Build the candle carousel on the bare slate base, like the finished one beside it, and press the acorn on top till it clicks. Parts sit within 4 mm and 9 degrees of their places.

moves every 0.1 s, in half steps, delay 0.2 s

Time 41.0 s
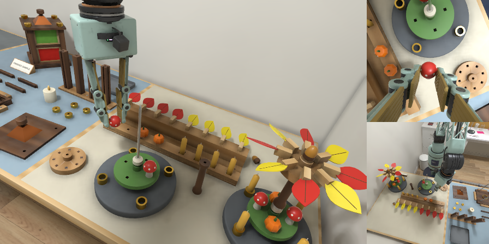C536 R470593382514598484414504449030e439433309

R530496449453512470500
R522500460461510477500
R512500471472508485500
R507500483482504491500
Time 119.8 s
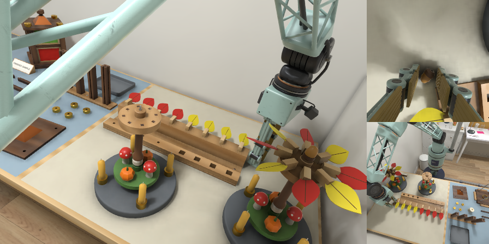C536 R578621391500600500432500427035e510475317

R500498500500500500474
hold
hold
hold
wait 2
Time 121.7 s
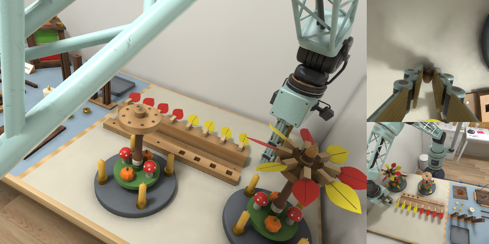C536 R585618388500600500432500427020e513475314

R495486498
R487472496
R475442490
R465420489
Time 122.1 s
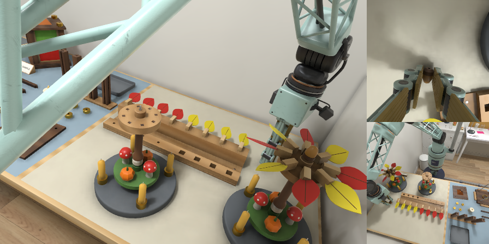C536 R584615388500600500432500427020e512473313

R454396485
R449384483
R445378481
R445376481
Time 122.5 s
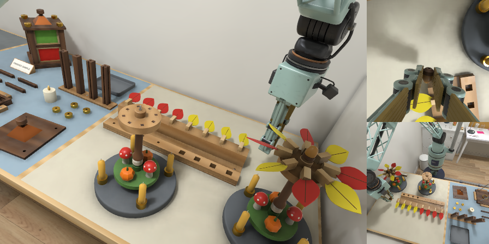C536 R575596385501600501432502427020e502458307

R445378481
R445378481
R438384480502502508500
R430396477506504512500
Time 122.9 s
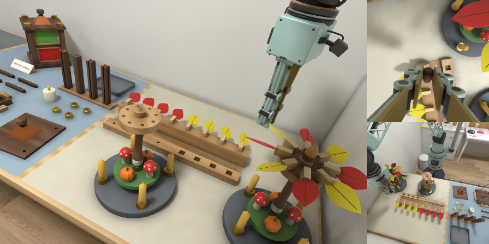C536 R565574381501600501432502427020e493447300

R417424473518504522500
R403452468528506533500
R394480464539508541500
R390492464546508546500
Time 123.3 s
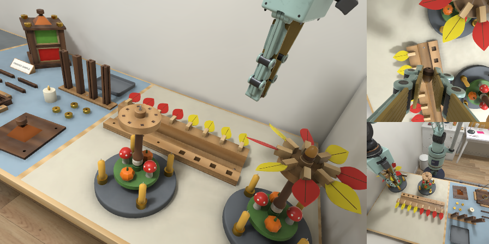C536 R550555376493599510430502429020e482433288

R392498463548508545500
R393496462548508545500
R394498464547508544500
R401502467549506543500
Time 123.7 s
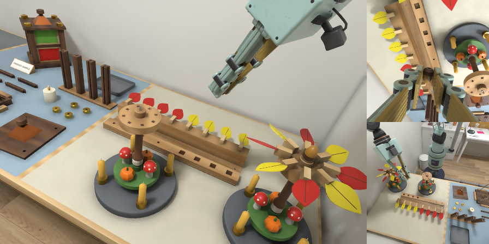C536 R527553369470586540425504434020e476423269

R404506470549506543500
R414514472554506544500
R422518474558506544500
R444522482557504541500
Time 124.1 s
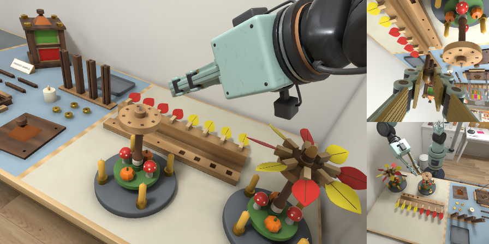C536 R504554361452552571419505442020e480421259

R457520486548502534500
R465520489543500527500
R469518491539500525500
R478516491533502521500
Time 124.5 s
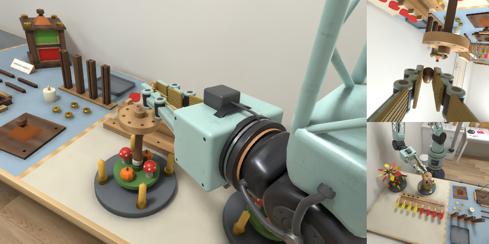C536 R495558358449517584415505447020e498432264

R486512494525500514500
R491506496515500508500
R496504500506498504500
hold
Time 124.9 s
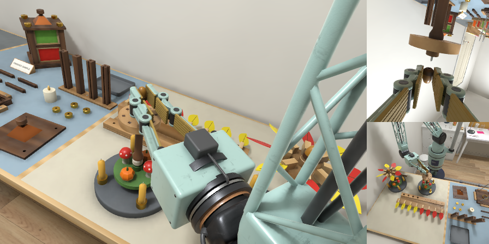C536 R490560356450492586413506450020e518450275

hold
hold
R502506499
R502514499
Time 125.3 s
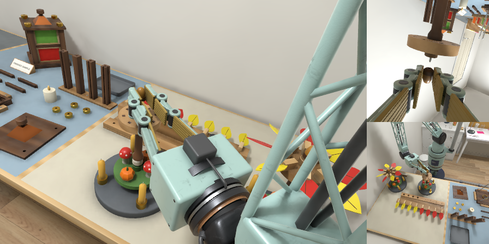C536 R490561356449491586414506450020e518451275

R503518501
R501516502
R500514500
R500512500
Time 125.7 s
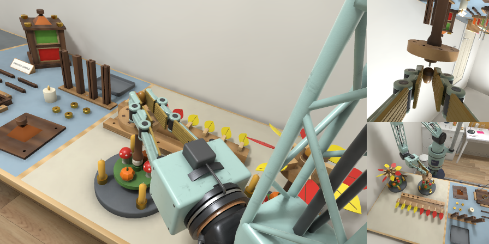C536 R490563356449491586414506450020e520453276

hold
hold
hold
hold
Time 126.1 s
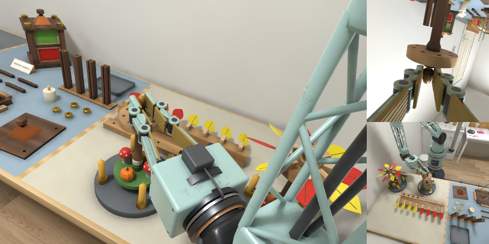C536 R490565356449491586414506450020e522455277

hold
hold
R502502499500500500512
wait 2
R499500498
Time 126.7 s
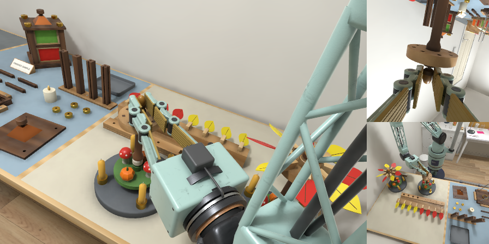C536 R490565356449492586414506450020e522455277

R500498500
R500486500
R500472500
R497452499
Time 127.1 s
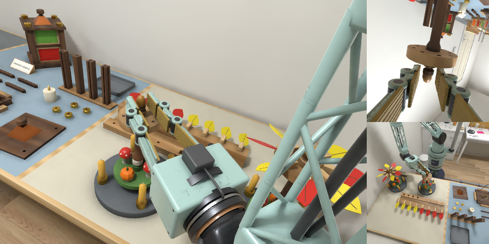C536 R490565356449492586414506450032e522455277

R500440500499498498495
R497444499494490496500
R500460500490478494500
R498476501483462488500
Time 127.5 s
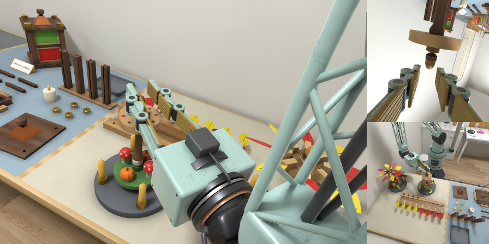C536 R490557356449492586414506449032e515447273

R500486500478448482500
R500490500476442474500
R504492503477440469500
R509492504481440467500
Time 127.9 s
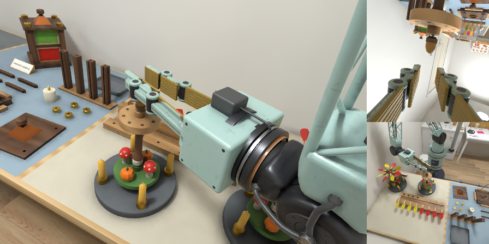C536 R490550356429506570430505428031e506439270

R518496509484440468500
R527500513487438466500
R534502519494438465500
R538502521498438465500
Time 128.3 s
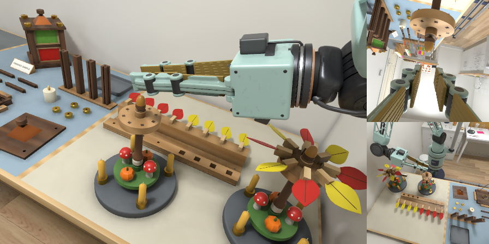C536 R493549357411537526474503404027e499440283

R539502520502438465500
R539504520504436464500
R542506521509436464500
R550516528512436467500
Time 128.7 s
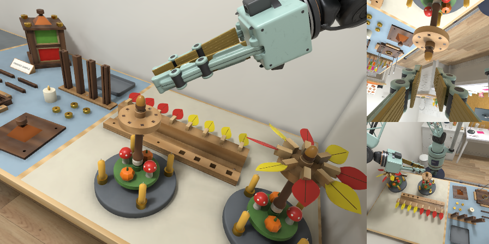C536 R501549360419557491513503401027e496445294

R561530532515438468500
R576554540516444474500
R584572542516454478500
R591588546514464484500
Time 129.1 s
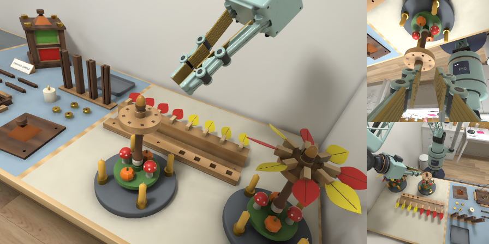C536 R514552367449578464559501419027e489451310

R585590544512472487500
R586592546512476487500
R586594546512478489500
R584592542512476489500
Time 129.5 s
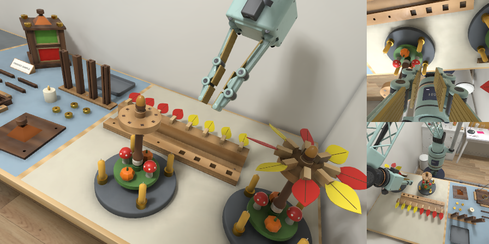C536 R530566375464585461575501434027e493461317

R584590542512476489500
R574582539512480492500
R566574534512482492500
R554562527510484493500
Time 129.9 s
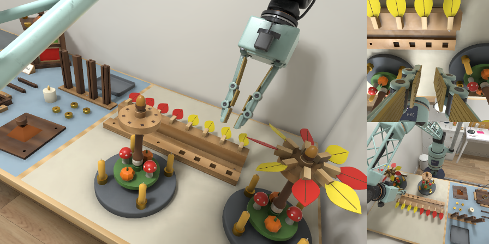C536 R550586385476590462585500448027e502480328

R540548522508488494500
R526534516507492496500
R515522508505494497500
R506512504
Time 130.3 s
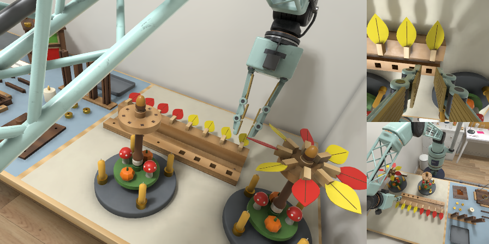C536 R560596390482592464589500455027e505487330

hold
hold
hold
hold
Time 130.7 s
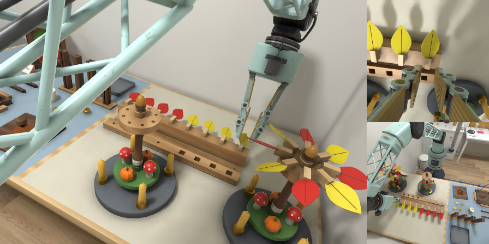C536 R562599392484593466591500458027e506488331

R497510499
R496518500
R497528499500502500500
R497532499
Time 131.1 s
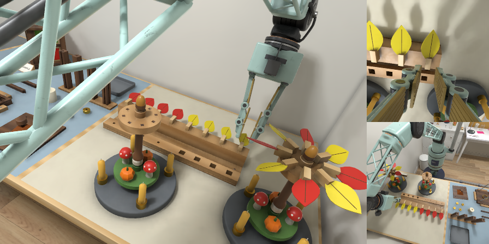C536 R562600391484593466591500458027e506488331

R500528500
R500518500500500500473
hold
R500502500
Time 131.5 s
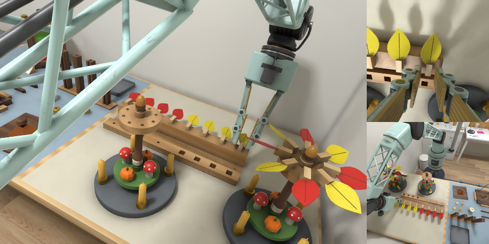C536 R561606392484593466590500457027e507490332

hold
R500500500
R500490500
R500476500
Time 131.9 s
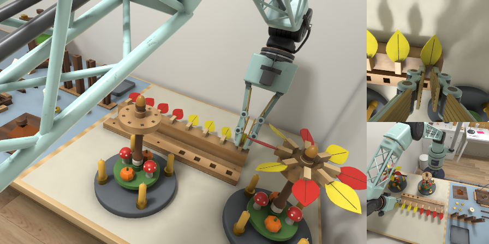C536 R561606391484593466590500457011e507490332

R500460500
R499452498
R493452495500506500500
R484456490500516500500
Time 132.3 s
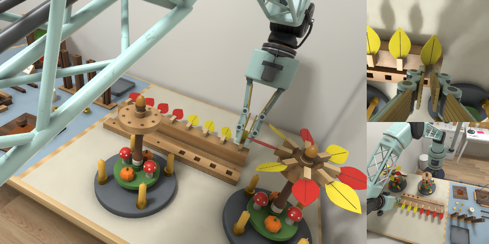C536 R561602391484593466590500457011e506488331

R469460482498532501500
R452460473499546503500
R439458464501558502500
R431450457501568502500
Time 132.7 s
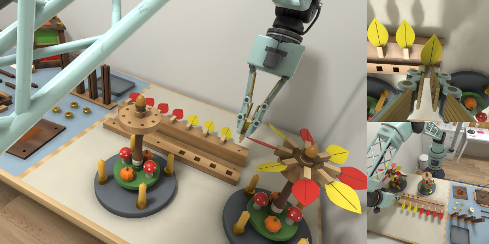C536 R558592389481593468585499447011e504481327

R427444454501574502500
R425444453502576504500
R423446454502576504500
R426446455502576504500
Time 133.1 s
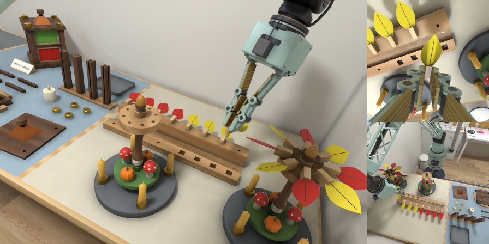C536 R543582380469593482547499412011e497456309

R426444455500574504500
R426444455500574504500
R427446454499572503500
R428448456499572503500
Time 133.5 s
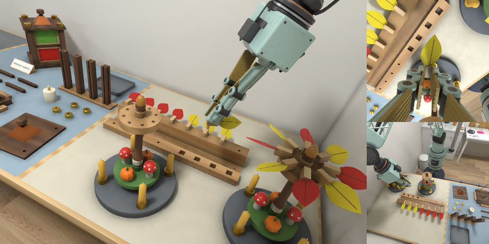C536 R529573372464593500502501400011e489441294

R428452456499570503500
R428458456499570503500
R431466457498570501500
R431472457498568501500
